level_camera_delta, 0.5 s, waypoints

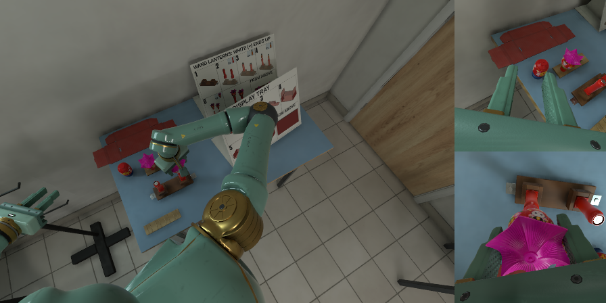R -163 817 303, 1 100 1, -65 1 -76, 60. L -516 698 167, 18 54 82, 98 0 -21, 30. Base. Camera 997, 3 91 41, 100 -3 0

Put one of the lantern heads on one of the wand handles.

R500510500501502500490 L500501500501500500500 B500500500
